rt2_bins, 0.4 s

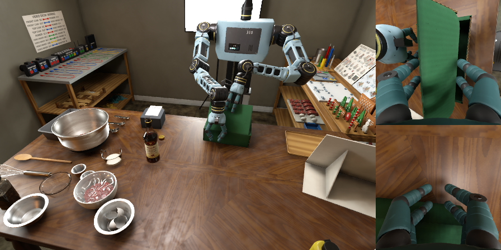R 611 -45 953, 24 3 -97, 12 -99 0, 22, tips 19 -19 131, 19 19 131, -19 19 131, -19 -19 131. L 466 1 1048, 37 -20 -91, -93 0 -38, 66, tips 19 41 131, 19 -41 131, -19 -42 131, -19 43 130. Base. Camera 1423 58 1581, -79 -24 -56, -29 96 -1

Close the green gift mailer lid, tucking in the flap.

0 128 128 128 128 128 128 205 128 128 128 128 128 128 128 128 128 128 128 128 125 128 105 128 137 128 107 128 128 128 128 129 128 128 129 128 128 127 128 128 128 128
